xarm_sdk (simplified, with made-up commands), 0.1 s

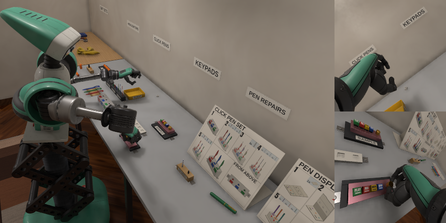R 391 -101 33, 2 -1 -100, 93 -38 2, 7, tips 18 31 107, 18 61 108, 7 45 63, -10 42 56, -22 42 51. L 520 362 171, 75 0 -66, -66 1 -75, 16, tips 17 -25 106, 17 -68 108, 7 -44 74, -10 -40 66, -21 -39 59. Base. Camera 223 -1138 919, 27 79 -54, 95 -29 6
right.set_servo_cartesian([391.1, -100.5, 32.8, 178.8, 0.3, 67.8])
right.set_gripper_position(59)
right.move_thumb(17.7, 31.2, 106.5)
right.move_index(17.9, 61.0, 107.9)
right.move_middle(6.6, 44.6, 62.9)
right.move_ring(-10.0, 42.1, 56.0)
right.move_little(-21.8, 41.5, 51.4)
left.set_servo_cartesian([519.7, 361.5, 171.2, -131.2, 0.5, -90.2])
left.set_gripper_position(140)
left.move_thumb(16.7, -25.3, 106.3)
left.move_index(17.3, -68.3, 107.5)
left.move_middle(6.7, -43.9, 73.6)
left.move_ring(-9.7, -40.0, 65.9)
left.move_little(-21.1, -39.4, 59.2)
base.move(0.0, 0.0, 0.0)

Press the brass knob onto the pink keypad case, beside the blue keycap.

right.set_servo_cartesian([391.1, -100.6, 26.5, 178.8, 0.3, 67.8])
right.set_gripper_position(0)
right.move_thumb(17.7, 34.8, 104.1)
right.move_index(19.1, 54.4, 104.9)
right.move_middle(6.6, 44.6, 62.8)
right.move_ring(-10.3, 41.9, 56.2)
right.move_little(-21.2, 41.1, 51.9)
left.set_servo_cartesian([519.7, 361.6, 171.2, -131.2, 0.5, -90.2])
left.set_gripper_position(139)
left.move_thumb(16.7, -25.1, 106.3)
left.move_index(17.3, -68.4, 107.6)
left.move_middle(6.7, -43.9, 73.7)
left.move_ring(-9.8, -39.9, 65.9)
left.move_little(-21.7, -39.4, 58.5)
base.move(-0.1, 0.1, 0.0)
